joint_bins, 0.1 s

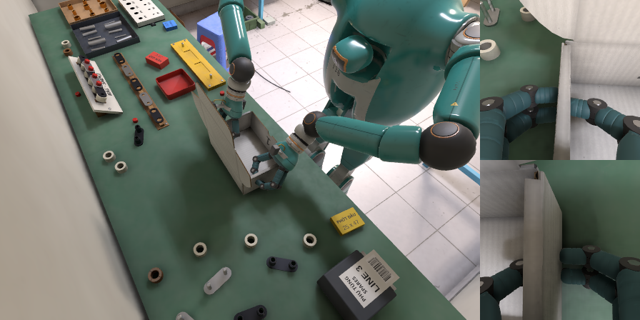R joints 89 52 -91 100 -115 57 -10, 544 -125 10, 38 9 -92, -3 -99 -11, 6, tips 0 -16 126, 12 7 128, -12 7 128. L joints 89 46 -99 109 -159 68 16, 571 100 35, 79 -3 -61, -5 -100 -3, 4, tips 0 14 129, 12 -7 131, -12 -7 131. Torso joints 477. Base. Camera 842 425 751, -32 -48 -82, -83 56 -1

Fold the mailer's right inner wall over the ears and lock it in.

128 128 128 128 128 128 128 1 128 128 128 128 127 128 128 126 128 128 128 128 128 128 128 128 0 128 128 128 128 128 128 128 128 128 128 128 128 128
